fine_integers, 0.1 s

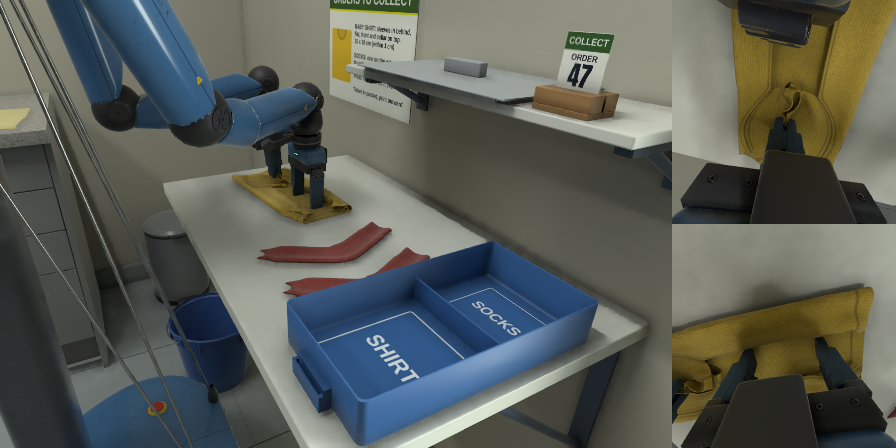R 491 61 834, 0 0 -100, 5 -100 0, 80. L 468 208 853, 9 1 -100, -100 -4 -9, 4. Base. Camera 73 -860 1257, 43 79 -44, 88 -47 1
49092,6143,83441,31402,800,15,7988,46839,20787,85330,-22206,21256,-880,432,0,0,0

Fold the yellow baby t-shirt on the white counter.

49048,6085,83109,31376,797,-27,7989,46614,20753,85720,-21751,20823,-1661,139,-11,-14,-2
